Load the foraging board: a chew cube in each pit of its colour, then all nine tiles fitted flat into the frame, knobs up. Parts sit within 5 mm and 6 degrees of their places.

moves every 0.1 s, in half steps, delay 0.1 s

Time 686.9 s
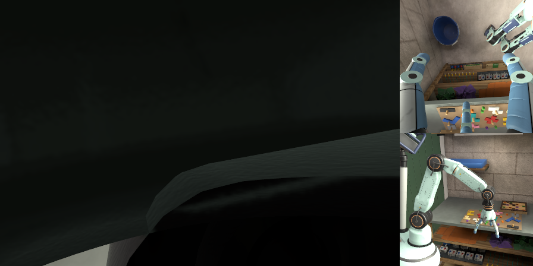C544 R616642349501600500406501467142t500418647i571541647m429541647e573538286

hold
B500500502
B500500507
B499500513
B499499520
B499499527
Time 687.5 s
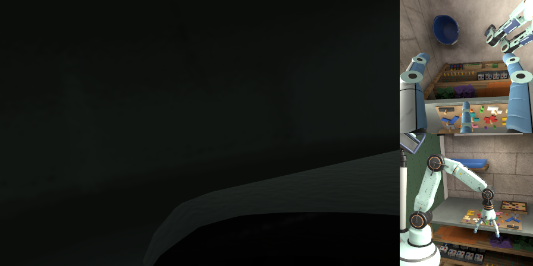C544 R614642350501600500406501465142t500418647i571541647m429541647e572538286

B499499534
B499499540
B498499547
B498499552
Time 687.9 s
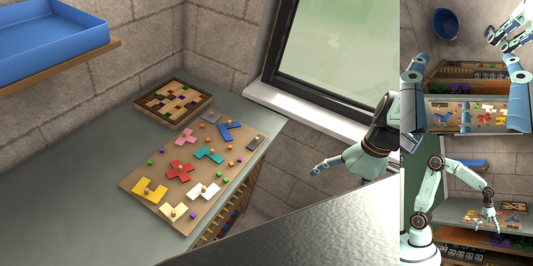C544 R606642354501600500410501456142t500418647i571541647m429541647e571538287

B498499556
B498498561
B497498566
B497498570
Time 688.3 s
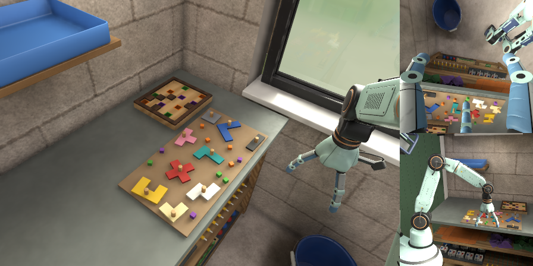C544 R590642359501600501419501441142t500418647i571541647m429541647e567538287

B497498573
B497498578
B497498580
B497498581
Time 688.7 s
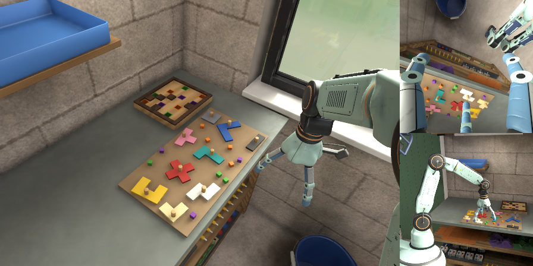C544 R569642362501600501434501424142t500418647i571541647m429541647e563538286

B497498583
B497498584
B497498585
B497498584
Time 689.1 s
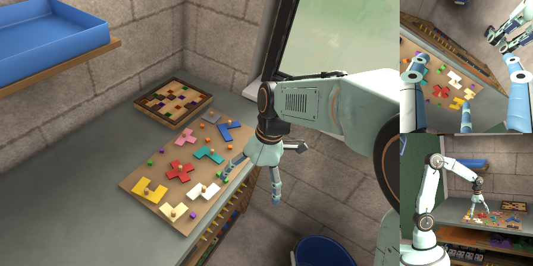C544 R545642359500600501455501411142t500418647i571541647m429541647e558538283

B497498583
B497497582
B497497579
B497498577
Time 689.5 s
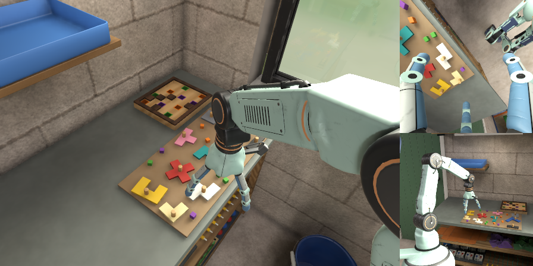C544 R523642350500600501479501402142t500418647i571541647m429541647e554538280

B497499575
B497499571
B497498567
B498498562
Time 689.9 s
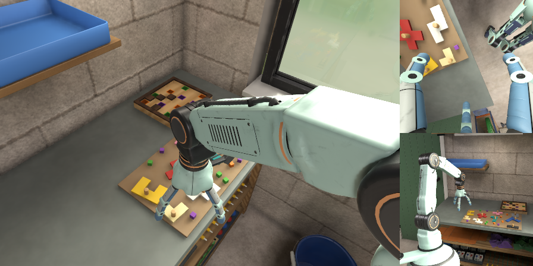C544 R505642337500600501502501400142t500418647i571541647m429541647e551538276

B498498557
B498499552
B498499547
B499499541
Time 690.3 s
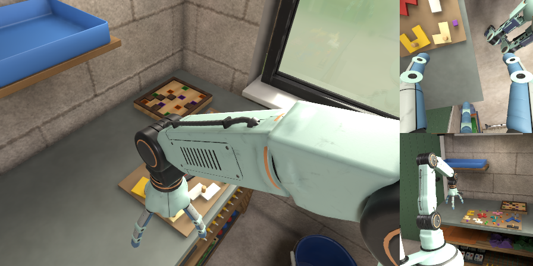C544 R493642325500600501520501402142t500418647i571541647m429541647e550538273

B499499535
B499499528
B499499521
B499500514
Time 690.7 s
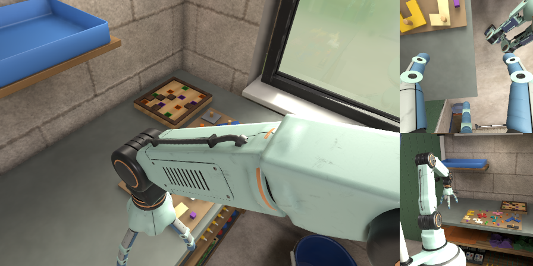C544 R487642316500600501531501405142t500418647i571541647m429541647e549538271

B499500508
hold
hold
hold
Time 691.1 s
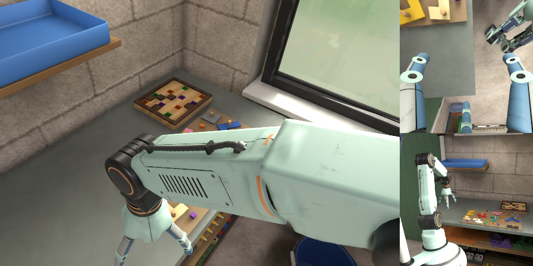C544 R486642314500600501533501406142t500418647i571541647m429541647e549538271

hold
B499499502
B496496509
B492490518
B487484529
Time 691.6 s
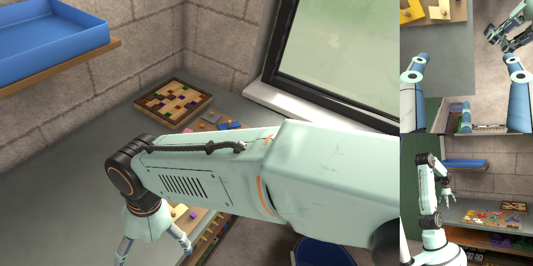C544 R486642313500600501534501406142t500418647i571541647m429541647e549538271

B482479538
B479475547
B476471554
B474467560
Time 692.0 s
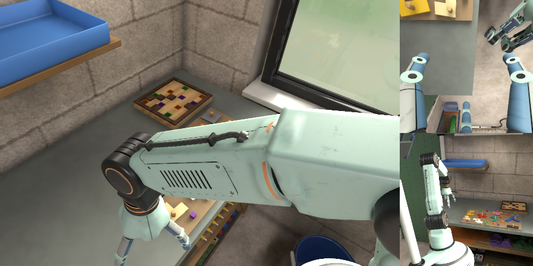C544 R485642314500600501544501410142t500418647i571541647m429541647e552538279

B471464565
B470463568
B470462569
B471462569
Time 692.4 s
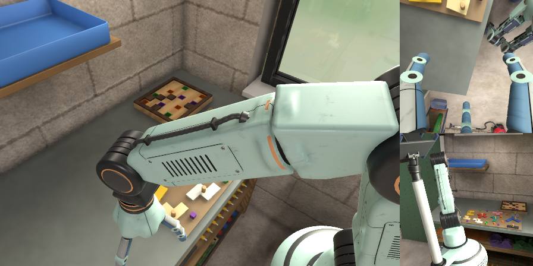C544 R482642315499600501561501421142t500418647i571541647m429541647e555538293

B471463568
B472465564
B474468559
B477471554
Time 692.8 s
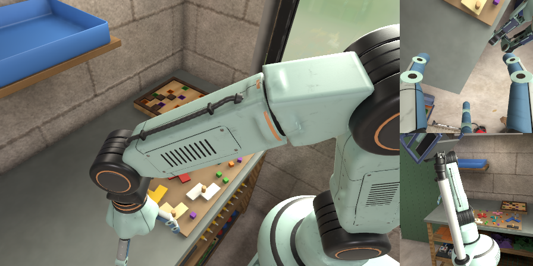C544 R479642315499600501576501435142t500418647i571541647m429541647e555538308

B480475547
B483479539
B487485528
B491490518
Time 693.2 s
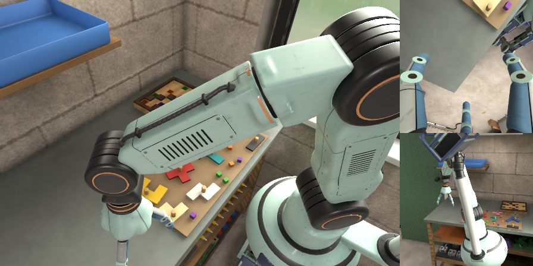C544 R477642314499600500584501446142t500418647i571541647m429541647e553538319

B496496508
hold
hold
B500500500
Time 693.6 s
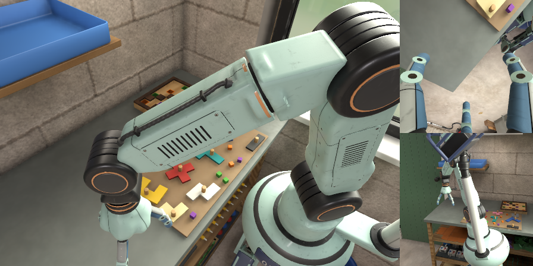C544 R477642314499600500586501449142t500418647i571541647m429541647e553538321

hold
hold
hold
hold
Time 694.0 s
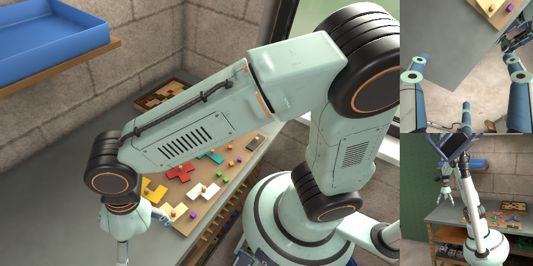C544 R477642314499600500586501449142t500418647i571541647m429541647e553538321

hold
hold
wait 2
R499488503t500509500i492495500m508495500
R499480509500502500500t500512500i490494500m510494500
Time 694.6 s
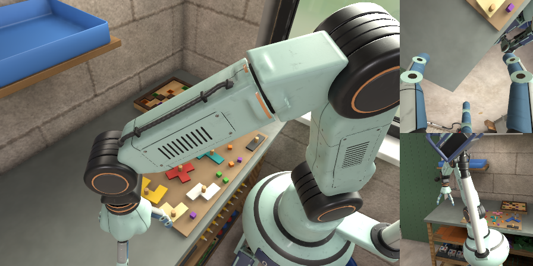C544 R477642314499600500586501449142t500418647i571541647m429541647e553538321

R498486529501508502500t500511500i490495500m510495500
R498498550501518502500t500508499i491495499m509495499
R495510571500532504500t500506500i491495500m509495500
R496520583498544507500t500505500i491494500m509494500
